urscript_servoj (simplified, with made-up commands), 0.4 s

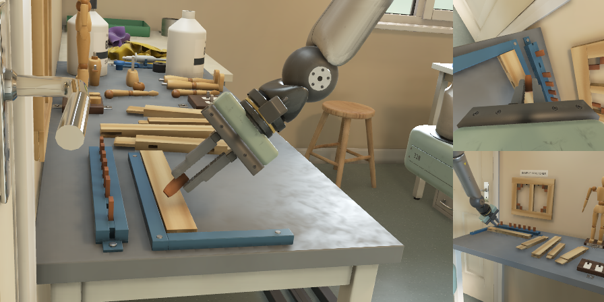R joints -35 39 -17 113 27 -16 102, 647 167 840, 74 1 -68, 65 -28 71, 15. Torso joints 456. Camera 799 856 1121, -27 -91 -32, -96 26 9
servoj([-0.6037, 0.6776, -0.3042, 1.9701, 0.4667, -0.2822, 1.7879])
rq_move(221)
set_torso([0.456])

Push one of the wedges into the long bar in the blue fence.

servoj([-0.3935, 0.6473, 0.0067, 2.1310, 0.5735, -0.6013, 2.4338])
rq_move(255)
